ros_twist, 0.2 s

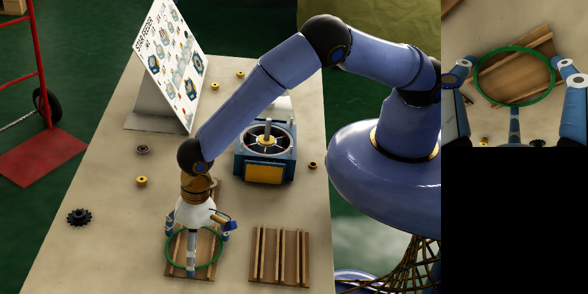R 456 359 20, -1 0 -100, 73 68 -1, 128, tips 0 -73 148, 62 36 148, -62 36 148. Base. Camera 167 1191 980, 22 -76 -61, -95 -31 4

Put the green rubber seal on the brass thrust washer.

twist: {linear: {x: -0.010, y: -0.055, z: 0.079}, angular: {x: 0.00, y: 0.00, z: 0.00}}
gripper: {position: 0.111}
thumb: {thumb_x: 0.000, thumb_y: 0.005, thumb_z: 0.002}
index: {index_x: -0.006, index_y: -0.007, index_z: 0.002}
middle: {middle_x: 0.003, middle_y: -0.005, middle_z: 0.003}
cmd_vel: {linear: {x: 0.000, y: 0.000}, angular: {z: 0.00}}
